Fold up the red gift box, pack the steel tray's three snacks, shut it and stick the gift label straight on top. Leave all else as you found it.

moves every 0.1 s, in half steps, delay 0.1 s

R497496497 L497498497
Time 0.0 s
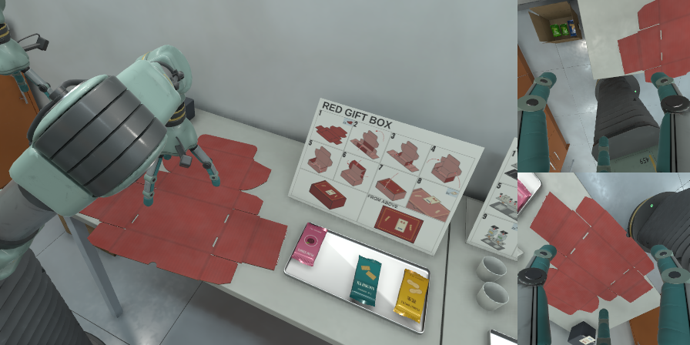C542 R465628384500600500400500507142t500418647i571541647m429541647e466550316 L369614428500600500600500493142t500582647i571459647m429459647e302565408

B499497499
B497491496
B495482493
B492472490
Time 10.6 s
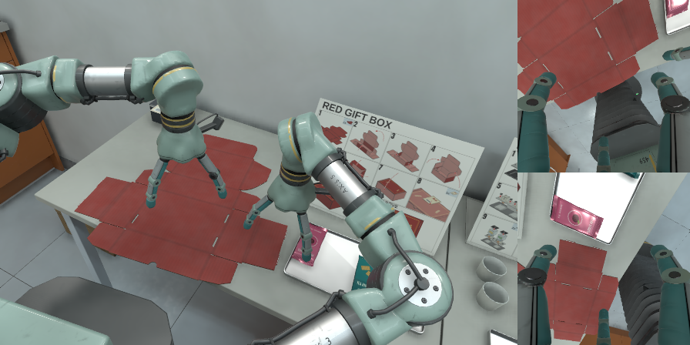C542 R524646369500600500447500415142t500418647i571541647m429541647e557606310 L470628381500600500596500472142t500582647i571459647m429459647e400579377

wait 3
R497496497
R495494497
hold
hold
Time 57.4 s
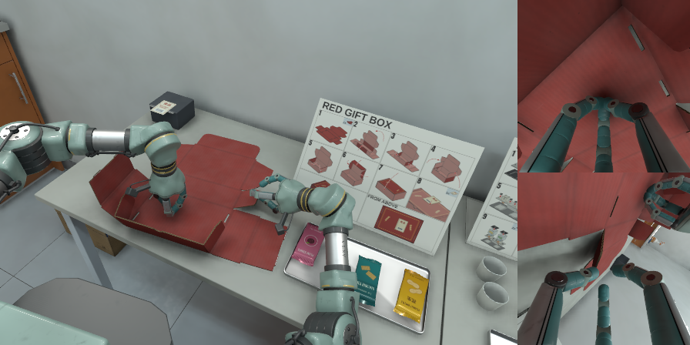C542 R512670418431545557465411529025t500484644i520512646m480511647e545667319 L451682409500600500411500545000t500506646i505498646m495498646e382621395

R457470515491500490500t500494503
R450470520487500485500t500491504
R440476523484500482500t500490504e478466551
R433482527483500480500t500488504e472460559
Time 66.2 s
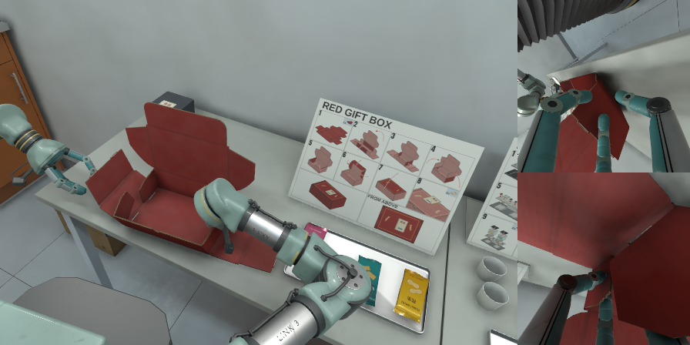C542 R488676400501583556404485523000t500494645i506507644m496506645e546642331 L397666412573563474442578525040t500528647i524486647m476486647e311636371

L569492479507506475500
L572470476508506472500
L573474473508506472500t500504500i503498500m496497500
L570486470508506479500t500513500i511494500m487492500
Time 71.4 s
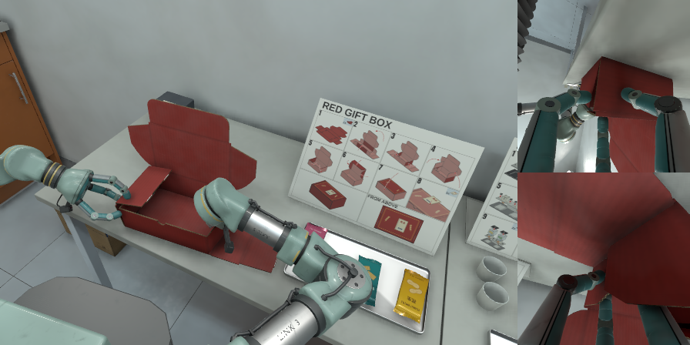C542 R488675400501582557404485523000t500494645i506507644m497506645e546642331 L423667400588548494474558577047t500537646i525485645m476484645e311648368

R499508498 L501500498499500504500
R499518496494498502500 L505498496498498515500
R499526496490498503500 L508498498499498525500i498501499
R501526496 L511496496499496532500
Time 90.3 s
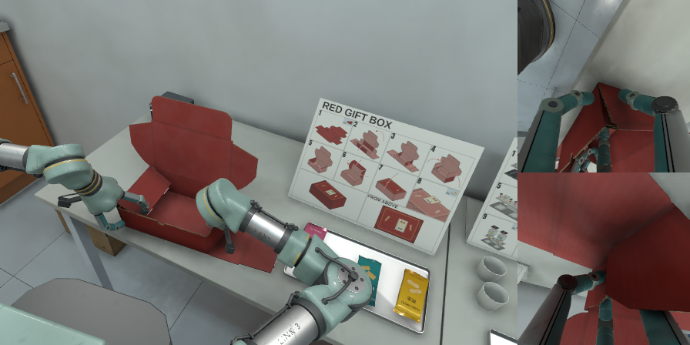C542 R488676400499583556404484522000t500495644i505507644m496507645e546643331 L425674397525593525437496578055t500534646i521488644m457476646e340623389

L488514510471506482500
L489502512465508467500
L491492511467510462500e436546467
L491490511470508457500e436548463
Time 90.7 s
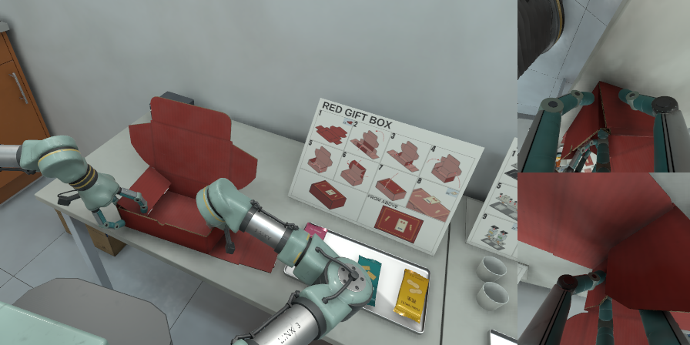C542 R488676400499583556404484522000t500495644i505507644m496507645e546642331 L425675398538591513441514580054t500534646i521488644m461475648e333629386

L493494511474506456500e447548464
L494500508482502470500
L495500506
Lt500499499i498501499m510509496
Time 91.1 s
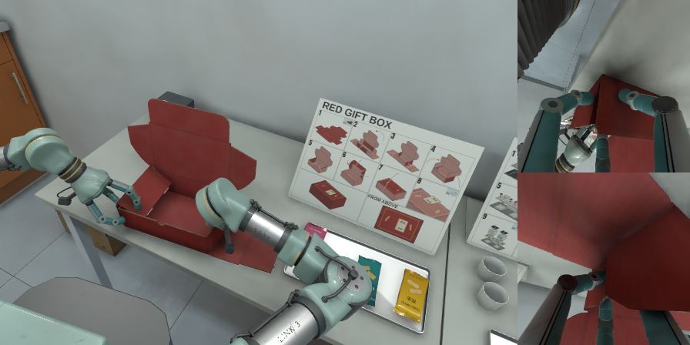C542 R488676400499583555404484523000t500495644i505507644m496507645e546642330 L425673399561579496452540578046t500534646i521488644m472481647e323637380

Lt500498499i497502499m511510496
Lt500497499i496502498m512510495
Lt500497499i495503498m513511495
Lt500497500i494503498m514511495
L496502501500500500500t500498500i494503498m514511495
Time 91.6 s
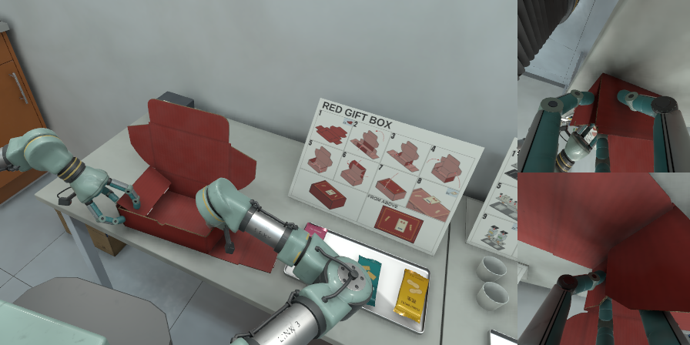C542 R488676400499583556404484523000t500495644i505507644m496507645e546642330 L425673399562578496453541578042t500531645i521488644m473482647e323638380

Lt500500501i498501499m509508496
Lt500504501i506496502m501503499
Lt500506502i511493503m495500500
Lt500506501i511493502m494500500
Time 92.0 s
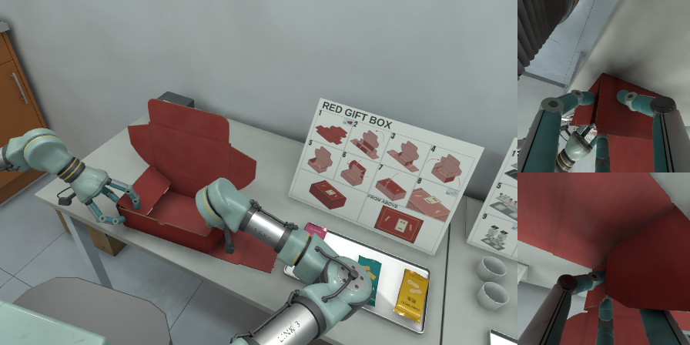C542 R488676400499583556404484523000t500495644i505507644m496507645e546642330 L425673399562578496453541578043t500531645i522488644m473481647e323638380

L498500501i507496501
Lm497502499
Lm498503499
L500498500499500498500
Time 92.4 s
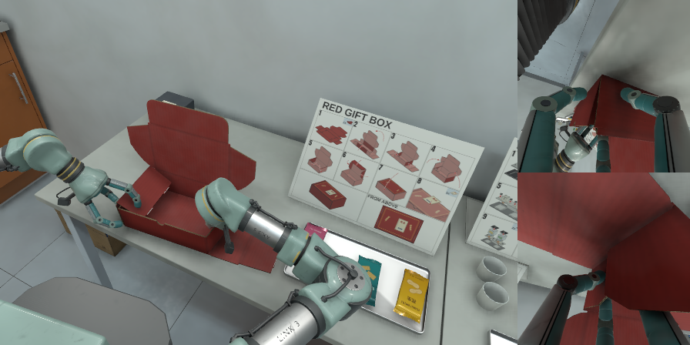C542 R488676400499583555404484523000t500495644i505507644m496507645e546642330 L424673399562578496453541578059t500537646i532482647m467480647e322638379

L504494505503498491500m500502500
L507490510505498482500
L505482509499498475500m502501500
L496478507491500469500t500496500i496502500m504501500
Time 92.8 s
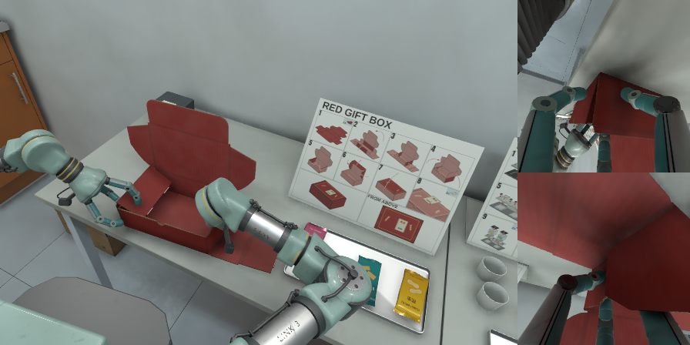C542 R488676400499583555404484523000t500495644i505507644m496507645e546642330 L425672400566575498454543578059t500537646i532482647m466482646e321639378

L490478503488500474500i495502500m505501500
L486482502492502481500t500495500i495502500
L489486497t500496500i500500499m504502500
L491490497t500496500m504502500
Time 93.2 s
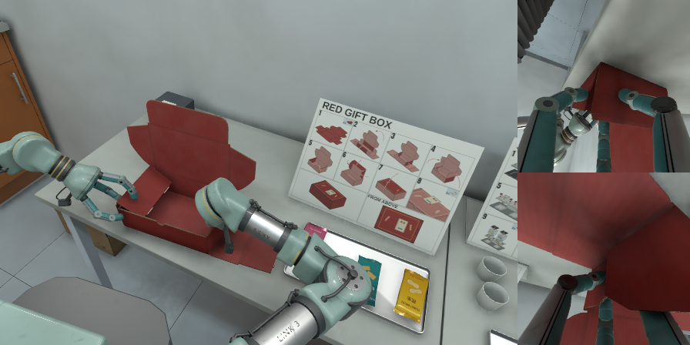C542 R488676400500583555404484523000t500495644i505507644m496507645e546642330 L424669401577564494462554575051t500533646i529483647m471483646e317643374

L494492494t500497500
Lt500498499i496503499m503502499
L507500496501498504500t500488496i482511494m515509494
L516504497502498506500t500499501i497502501m501501501
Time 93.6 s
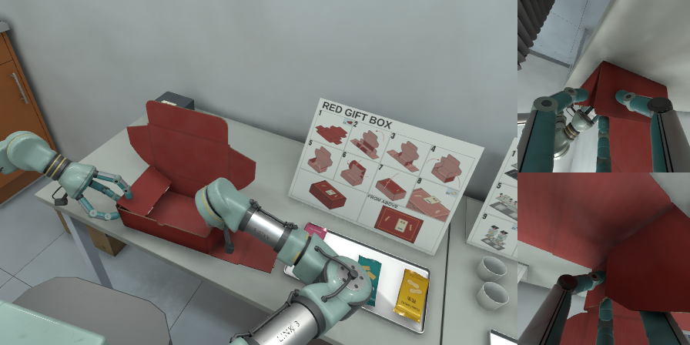C542 R488676400500583555404484523000t500495644i505507644m496507645e546642330 L422667400578562493463554576045t500529646i529483646m474485646e315642373

L516504497502498506500t500501501i500499501m499499501
Lt500506502i504497503m494496503
Lt500504501
hold
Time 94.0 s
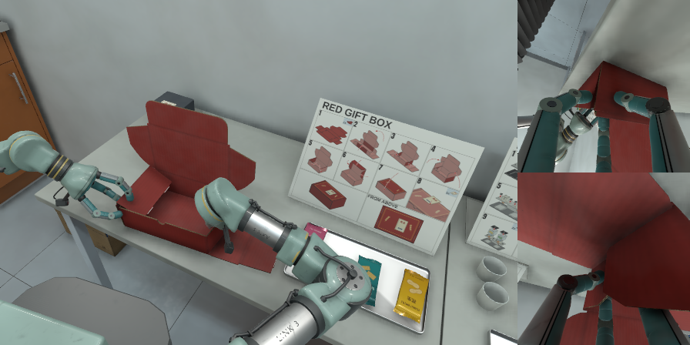C542 R488676400500583555404484523000t500495644i505507644m496507645e546642330 L423668400576565495461552575037t500526646i524486646m478488646e316642374

Lt500502501
hold
Lt500501501
R501522498 Li498501500
R501518498
R501512498
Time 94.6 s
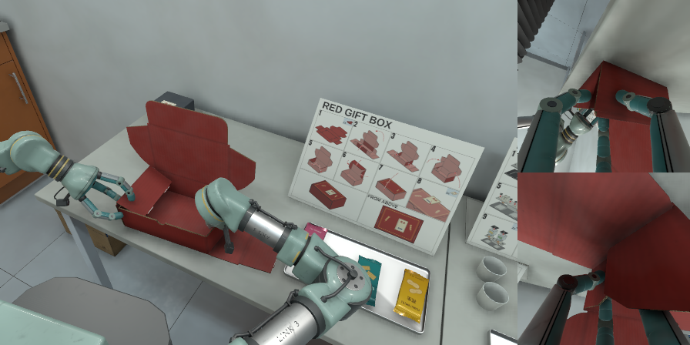C542 R488676400500583555404484523000t500495644i505507644m496507645e546642330 L424668400576565495460552576042t500529647i525485647m476486647e316642374

R501508498 Lt500500501
R501502498 Li498501499
hold
Li498502499
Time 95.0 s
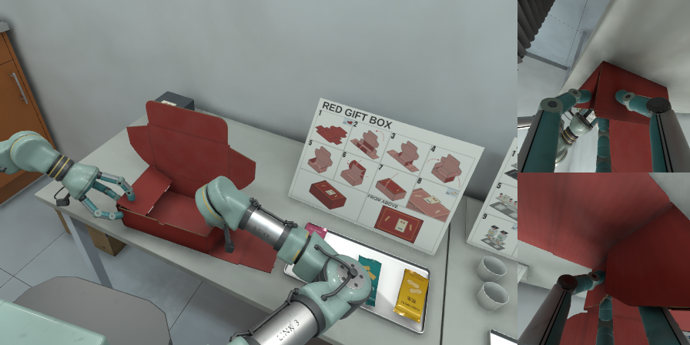C542 R488676400500584554404485523000t500494645i506507645m496507645e546642331 L424668400576565495460552575041t500529647i525485647m476486647e316642374

Li498502499
Lt500499499
Li497502499
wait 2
R499512498 L507500496504502507500
R499518496 L511500495506502513500t500498500
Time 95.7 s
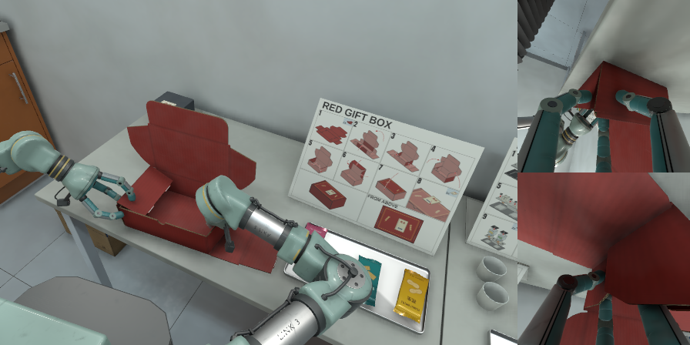C542 R488676400500584554404485523000t500494645i506507645m496506645e546641331 L424668400576565495460552576041t500529647i525486647m476486647e316642374

L513502494510502518500
R501518496 L515502493510502518500
L513502494506502513500
hold
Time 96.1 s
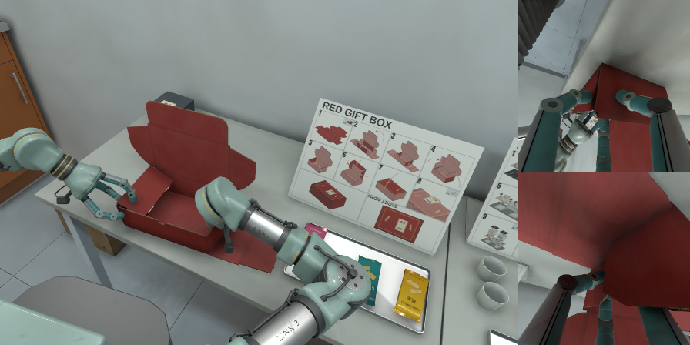C542 R488676400500583555404485523000t500494645i505507644m496506645e546642331 L425668400569572498456544578040t500529647i524486646m476486647e319639377

Lt500497499
hold
Lt500496499i499502500
hold
Lt500496500
hold
R501512498 Lt500496500i499501500
R502506499
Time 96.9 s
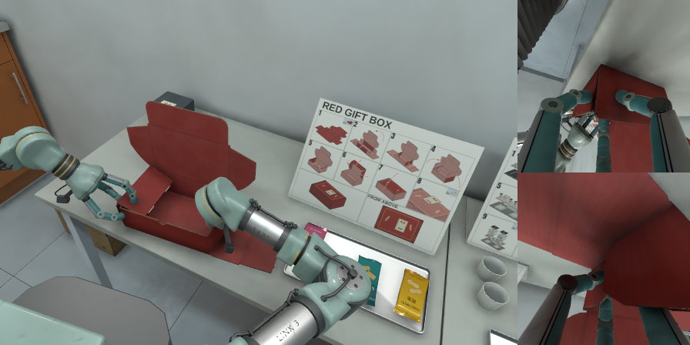C542 R488676400500583555404485523000t500494645i505507644m496506645e546642330 L425669400567574499455542579040t500529647i524486647m476486647e320638378

R502502501 Li500502500
R501498502
hold
R498498499
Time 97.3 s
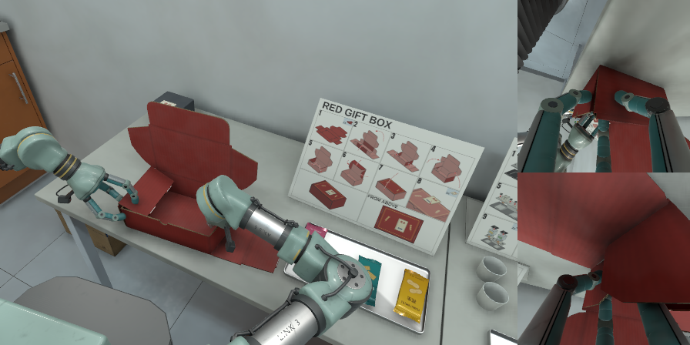C542 R489676400500584554404485523000t500494645i506507645m496506645e546641331 L426669399567574498455543579039t500527647i524485647m476486647e321638378

hold
hold
Lt500499499
Lm501502499
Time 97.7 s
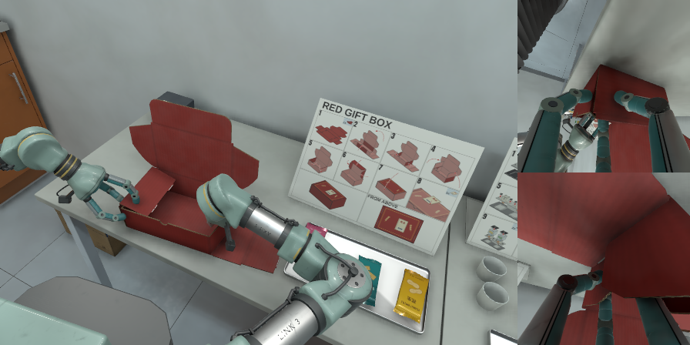C542 R489675401500584554404485523000t500494645i505507645m496506645e546641331 L426669399567574498456543579041t500527646i525486647m475485647e321638378

Li498501499m502502499
Lt500499500
L507498496501498502500t500499500m502503500
L514500491504496505500t500499500
L514504490508498512500t500501500
L512508490512500519500m502503499
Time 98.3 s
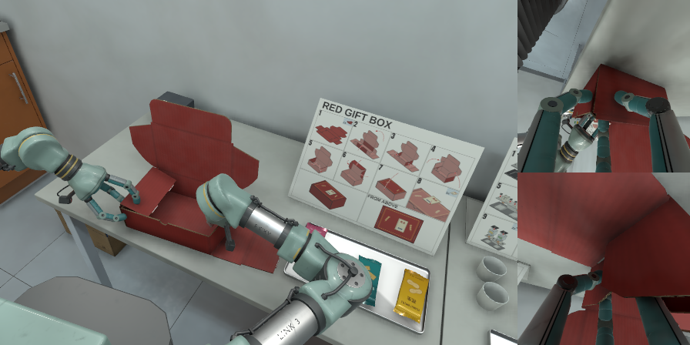C542 R489675401500584554404485523000t500494645i505507645m496506645e546641331 L427669399567575499454542579040t500527646i525487646m475485647e322638379

L510516491513498528500
L510522491514496533500t500499500m503502499
R497506497 L510532491515492541500i499500500m502501499
R497510497 L510538491517488547500t500500501i496501500m501500500
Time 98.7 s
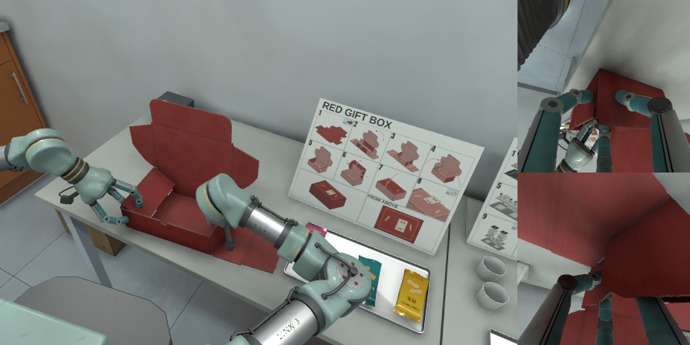C542 R489675401500584554404485523000t500494645i505507645m496506645e546641331 L428671398555584506448528581040t500529646i524487646m475487646e327634383

R496514495 L506530492514488540500i496502500m500499500
R498516494 L498518492510492526500t500493497i493504497m508504497
R499518496 L492508494505494517500t500479491i480512489m524513488
R497520497 L490508495504496513500t500469484i469519478m536521476
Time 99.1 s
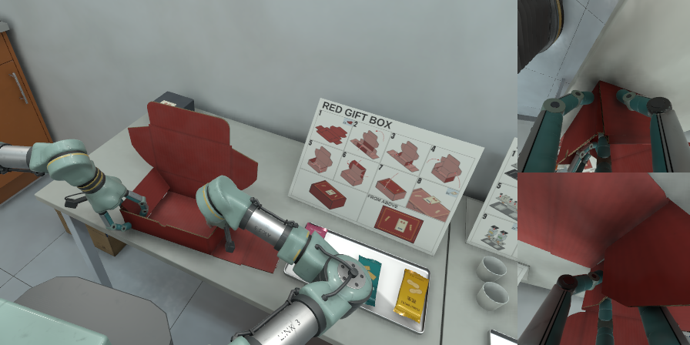C542 R489676400500584555404485523000t500494645i505507645m496506645e546642331 L428677397533593517438507578038t500529647i520487646m476486646e339627389

R497520497 L490506495504496513500t500470484i470521477m537521473
L490504495504496513500t500474485i474521478m531518477
L492502494504496513500t500481490i483519485m517511488
L490502495504496511500t500484492i488519489m512508492
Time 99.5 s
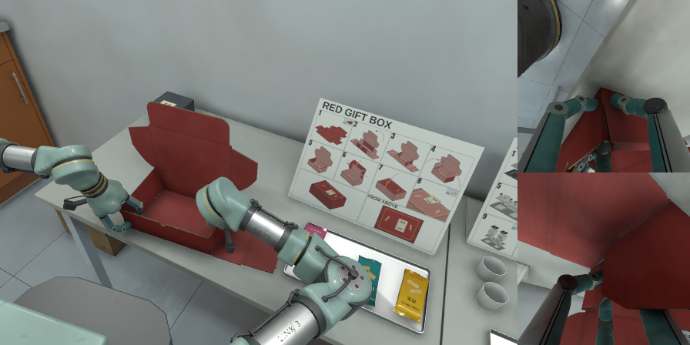C542 R489676400500583555404484523000t500494645i505507644m496506645e546642330 L426678396524595520436500577016t500519643i510488642m489494641e342625390

L491502497502498508500t500482490i486521486m516509489
Lt500479488i484521484m519511486
L496500499t500478487i483521483m522512484
hold
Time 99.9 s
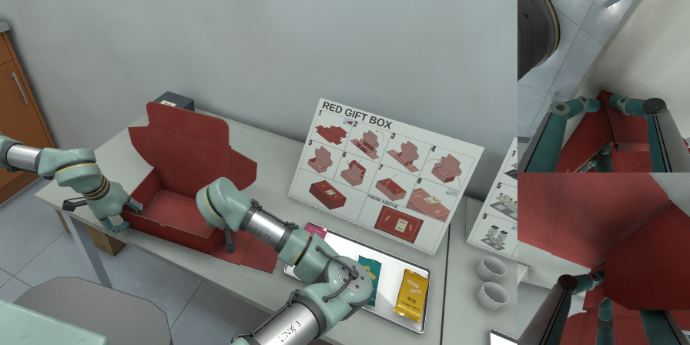C542 R489676400499583555404484523000t500495644i505507644m496507645e546642330 L426679396519596522435495576013t500518643i508491641m489495641e345623391

Li484522483m521511484
Li485522484m520510485
Lt500478487i485523484
Rt500521486i476482478m526481476
R497514497t500508496i491493494m510493494
R497508497t500499500i501500500m499500500 Lt500478486i486524483
Rt500498500i502501500m499501500
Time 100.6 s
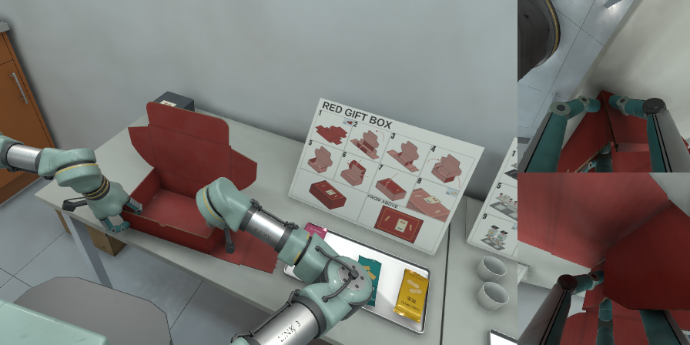C542 R488676400499583555404484523000t500494645i506508645m496507646e546642330 L425679396519596522435495576011t500517642i508491641m490495641e345623391

R499506498t500497500i503500500m499501499 Lm518509486
Rt500496500i503501500m498501499
R500492494t500486501i512504501m489504500 Lt500479487i489523486m514507490
R498452471t500486501i514504501m488503500 Lt500478486i488524485m514508490
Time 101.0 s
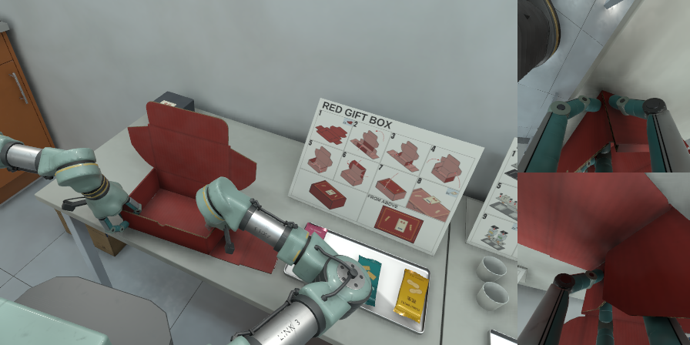C542 R488677400499585553404485523007t500490645i508510645m493509646e546642331 L425679396518596522435495576009t500517642i508492641m492496640e344623391

R491410450t500491501i509501501m490502501 Lt500477485i487524484m515509489
R464386457495496504500
R432388483488490510500 L498498499
R402404515484486515500 L487500504
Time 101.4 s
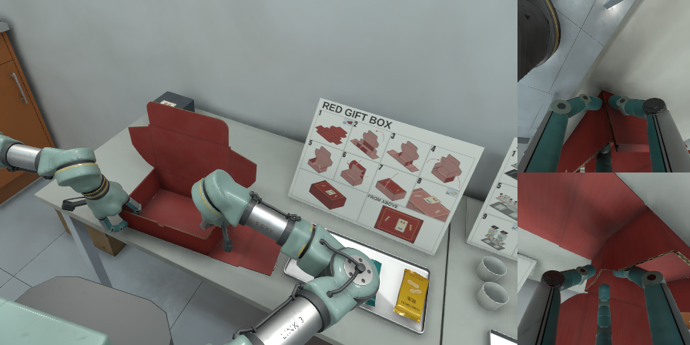C542 R486665393498585553404484523029t500477646i520512646m481511646e547634331 L425679396518596522435495576009t500517642i510494641m492496640e344623391

R386426539481486518500m499500500 L474500512500498500500
R377454555481484518500 L465498517t500478486i488520486m511508491
R373476564481484520500 L464498517i487520486m512508491e462498486
R375490570483484520500 L464498519502498499500t500479487i487517487m511508492e466494485
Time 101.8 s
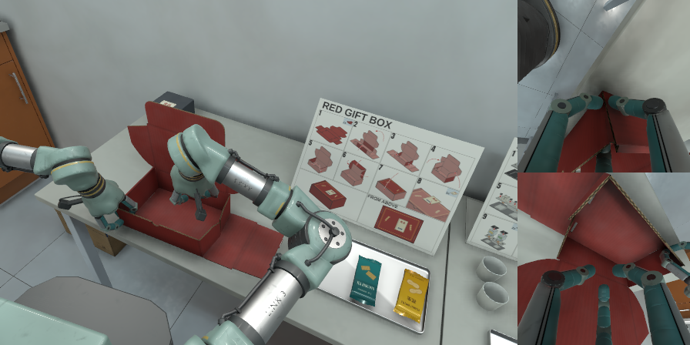C542 R467650399485590542404476516030t500477646i520512646m480512647e533625345 L421679398518596522434495575008t500516641i511497640m492496640e341623389

R377496571486484521500 L465496517t500489493i494504496m507508494e466496485
R378496573486484521500 L465496517t500486491i490505494m511511491
R378498573486484523500 L467496516500498500500t500487492i490503495m510511491
R378500573486484523500 L469498516t500489493i492501497m507511493
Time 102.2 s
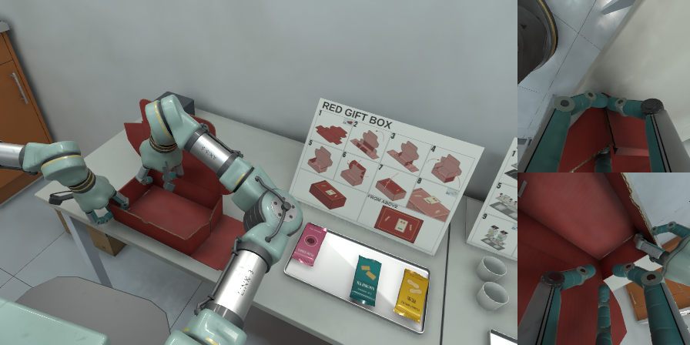C542 R443649412470591529407466510030t500477646i520512646m480512647e512626357 L415679401518596522434495575007t500513640i511504638m492494640e334622387

R382504572488484522500 L472498513
R393516566493488517500 L478498509t500488493i491500497m508513492
R409530557495492512500 L485498507502498499500t500482491i485503494m514516489
R440540537 L492498502t500481490i484503493m514517488
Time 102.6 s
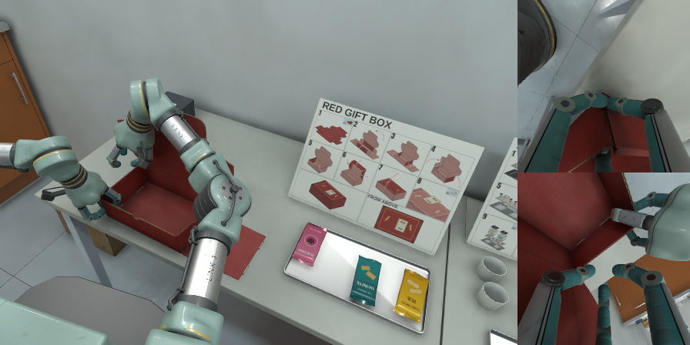C542 R420651425455588516411454504030t500477646i520512646m480512647e487624364 L409679404518596522433495574007t500513640i511504639m492495640e329623384

R472542519501500504500 Lt500480488i482504490m517519485
R495530506 Lt500478485i479506486m520521480
R500526500 Li478505485m521522478
Li478504486
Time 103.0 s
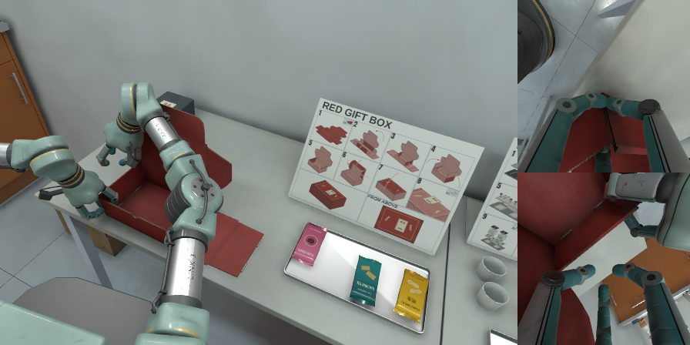C542 R412656430452586516413451502030t500477646i520512646m480512647e476626364 L408679405518595523433495574005t500512642i509503640m491495642e328623384

Lm521522478
hold
R501512496 Li477503486m520523477
R508512493
